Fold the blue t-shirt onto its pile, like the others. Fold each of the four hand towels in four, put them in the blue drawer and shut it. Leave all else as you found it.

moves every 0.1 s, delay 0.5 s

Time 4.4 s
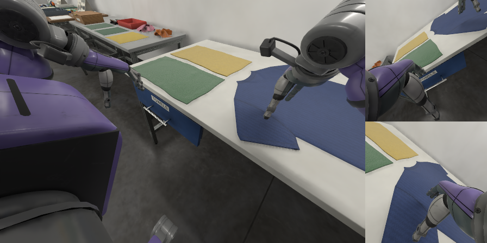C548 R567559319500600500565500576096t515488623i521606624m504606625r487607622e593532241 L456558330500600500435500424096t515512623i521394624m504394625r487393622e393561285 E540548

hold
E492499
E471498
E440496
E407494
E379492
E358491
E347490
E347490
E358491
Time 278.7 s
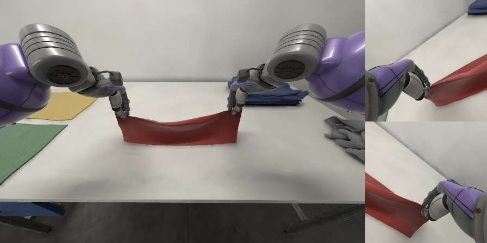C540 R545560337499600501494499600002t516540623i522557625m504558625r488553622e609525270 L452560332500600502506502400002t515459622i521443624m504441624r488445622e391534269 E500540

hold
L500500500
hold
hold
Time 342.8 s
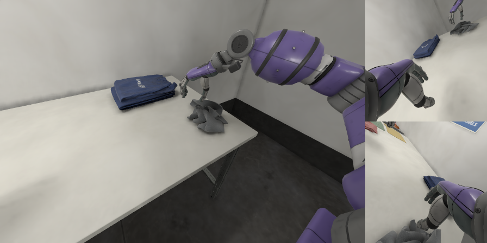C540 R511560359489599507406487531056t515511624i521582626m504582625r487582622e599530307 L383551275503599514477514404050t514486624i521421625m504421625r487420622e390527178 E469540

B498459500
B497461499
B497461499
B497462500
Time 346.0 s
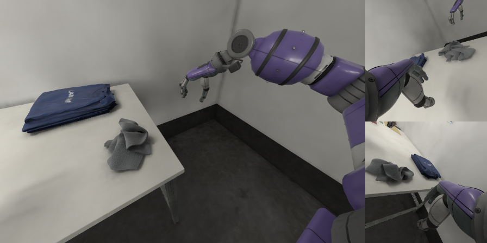C540 R511560359489599507406487531056t515511624i521582626m504582625r487582622e598530306 L383551276503599514476514404050t514486624i521421625m504421625r487420622e388527177 E469540

E561500
hold
hold
hold
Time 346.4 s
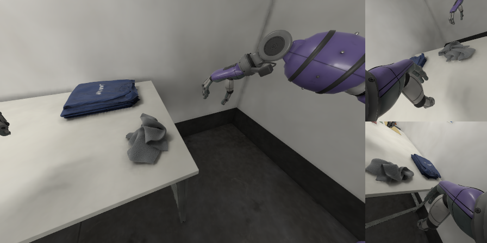C540 R539560353491599510415487551056t515511624i521582626m504582625r487582622e612530284 L396551300506599513456514411050t514486624i521421625m504421625r487420622e379527202 E481540

hold
hold
hold
R497500498i500499500 L513501506501503501500i500499500
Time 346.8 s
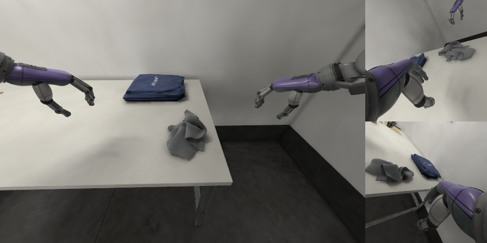C540 R576560335494599512436487575056t515511624i521582626m504582625r487582622e623530245 L424551329510599510430514430050t514486624i521421625m504421625r487420622e377527242 E500540

R495500496500501500500t500501500 L525503512501505501500m500499500r500499500
R494501496 L532503515502506502500
R494501496499501500500r500499500 L531503514502507502500t501501500i500499500
R494500495m500499500 L531503513502507501500
R493500496m500500501 L530503514502506501500i500499500m500499500r500499500
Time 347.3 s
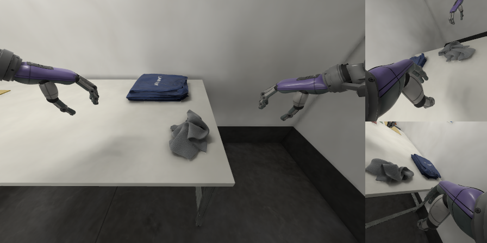C540 R577560334494599512436487576056t515511624i521582626m504582625r487582622e623530245 L426552331510599511429514431050t514486624i521421625m504421625r487420622e378527245 E500540

R493500496500501500500t501505500i500497500m500499500 L530503514502506502500t500501500e513496524
R494500496499501500500t500501500i500498500m500499500r500499500 L531503514502507502500i500499500e515495525
R494500495t500504500i500498500m500498500 L530503514502507501500e515497523
R493500495499501500500t500499500r500499500 L531504514502507501500t500501500i500499500m500499500r500499500e516498523
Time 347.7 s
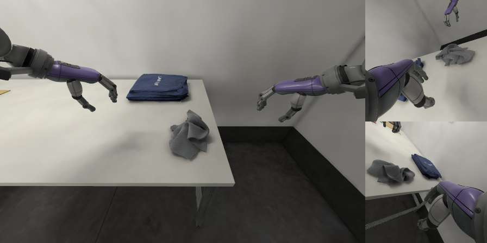C540 R574560332494599511437488577055t515512624i521582626m504582625r487582622e624530244 L440553337509599512422514439052t515487624i521420625m504420625r487419622e382527255 E500540

R494501496 L530503513502506501500
R494500495t500499500r500499500 L531502514503506502500t500501500i500499500
R494500495500501500500 L531503514503506502500
R494500496t500501500i500499500m500499500r500499500 L530504513502506501500
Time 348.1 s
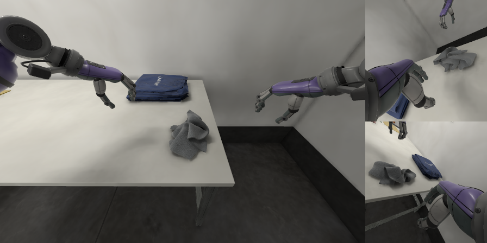C540 R571561330495599510438489577050t515515624i521580626m504580625r487581622e624530244 L453555343507599514416514447053t515487624i521419625m504419625r487418622e388526266 E500540

R494501496499501501500 L528505512501506501500
R493500496r500499500 L526506511501505502500t500501500m500499500r500499500
R493500495 L527507510502504502500
R493500495500501500500r500499500 L526507509502504502500e519498514
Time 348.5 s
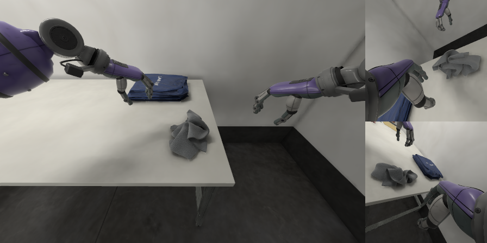C540 R568560328495599510439489578050t515514624i521579626m504580626r487580622e624530243 L466556349506599516411513456055t515488624i521418625m504418625r487418622e396525275 E500540

R494500496m500499500 L525508509501504502500e521498515
R494500496499501500500i500499500r500499500 L527507510501504502500i500499500e523500515
R494501496t500501500 L526508510501504502500e523502514
R493500495r500499500 L526507509501504502500e524500513
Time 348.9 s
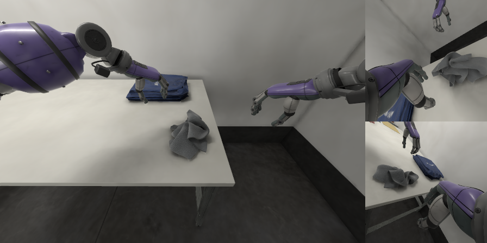C540 R566560326494599509440489579049t515515624i521579626m504579626r488579622e624530243 L478558354505598517408511463056t515489624i521418625m504417625r487417622e405526283 E500540

R493501495499501500500 L526508509501504502500
R494500496r500499500 L526507510502504502500
R494501496t500505500i500497500m500498500 L526508510502504502500
R494500496500501500500t500502500i500499500r500499500 L525508509501503502500
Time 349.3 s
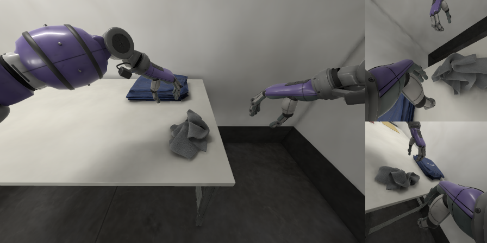C540 R563560324495599509441490580048t515515624i521578626m504578626r488579622e624530243 L489561357503598518405509469057t515489624i521418625m504417625r487417622e415525289 E500540

R493500495t500504500i500497500 L526508509501504502500
R494500496499501500500t500499500i501500500 L524507509501504502500
R496500497 L516504506
R498500499500500500500i500501500
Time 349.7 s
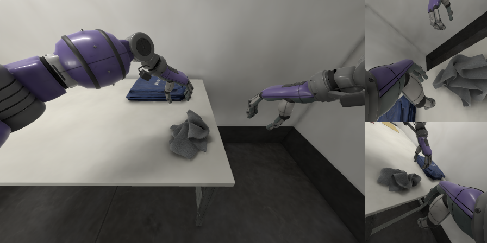C540 R560560323495600508442491581046t515516624i521577626m504578626r488578622e624530243 L500564362501598520403506475057t515489624i521417625m504417625r487417622e426526295 E500540

hold
hold
R501501500 L501508501501499499500
L502516501501498499500e499505501
